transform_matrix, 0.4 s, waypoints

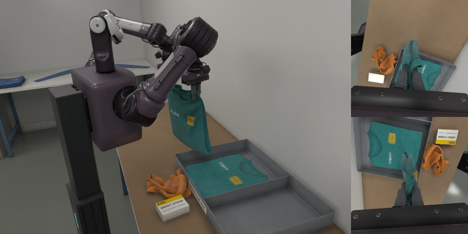R 401 -103 1226, 5 1 -100, -100 0 -5, 8. L 400 92 1227, 5 1 -100, 100 0 5, 8. Base. Camera -284 -1026 1645, 48 78 -40, 84 -55 -5
right matrix: -0.001 -0.999 0.047 0.401 -1.000 0.001 0.005 -0.103 -0.005 -0.047 -0.999 1.226; gripper: 0.008
left matrix: -0.002 0.999 0.051 0.400 1.000 0.002 0.005 0.092 0.005 0.051 -0.999 1.227; gripper: 0.008
base: 0.000 0.000 0.000

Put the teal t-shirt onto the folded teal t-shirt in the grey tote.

right matrix: -0.004 -0.999 0.047 0.400 -1.000 0.004 0.001 -0.103 -0.001 -0.047 -0.999 1.227; gripper: 0.004
left matrix: 0.002 0.999 0.052 0.400 1.000 -0.002 0.005 0.092 0.005 0.052 -0.999 1.227; gripper: 0.004
base: -0.001 -0.021 -0.186
